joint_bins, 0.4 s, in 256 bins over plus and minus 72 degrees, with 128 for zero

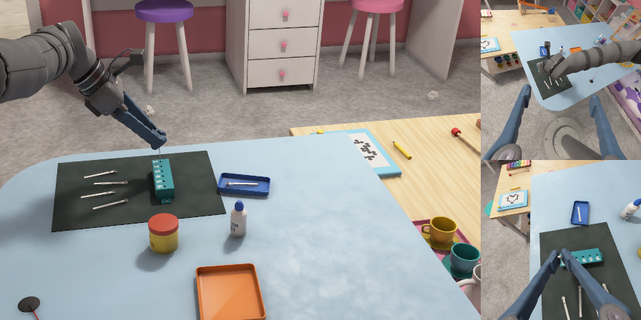R joints 76 19 -99 85 63 -86 -65, 680 -68 78, 61 -11 -79, -17 -98 0, 3. L joints 88 50 -69 139 -127 83 27, 428 46 360, 42 -54 -73, -70 -70 11, 124. Camera 440 -1063 656, 33 79 -52, 93 -37 2

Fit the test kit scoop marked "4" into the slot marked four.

130 137 128 137 129 128 127 0 128 128 128 128 128 128 128 255
